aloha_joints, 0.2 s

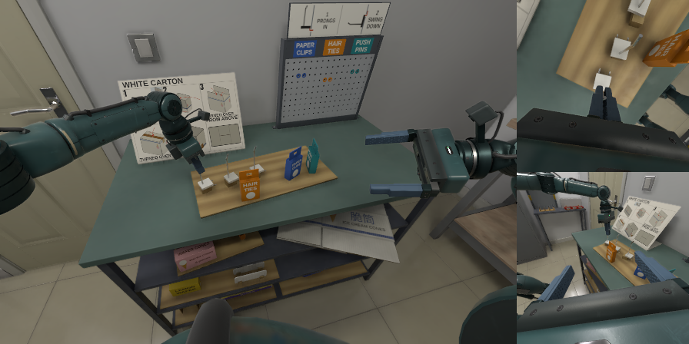R joints -4 47 32 119 -66 79 -60, 388 -293 250, 44 85 -28, 89 -38 26, 110. L joints 90 15 -96 54 99 -73 -25, 619 72 103, 10 -20 -98, -90 -44 0, 3. Torso joints 401. Base. Head -10 40. Camera 113 -15 498, 75 -14 -65, -18 -98 0
[1.563, 0.254, -1.672, 0.942, 1.722, -1.282, -0.443, 0.03, -0.066, 0.819, 0.566, 2.075, -1.148, 1.371, -1.041, 1.00, 0.401, 0.000, 0.000, 0.000, -0.178, 0.704]

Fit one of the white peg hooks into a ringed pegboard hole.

[1.592, 0.258, -1.655, 0.950, 1.728, -1.316, -0.436, 0.00, -0.067, 0.818, 0.567, 2.076, -1.148, 1.371, -1.041, 1.00, 0.401, 0.000, 0.000, 0.000, -0.178, 0.704]
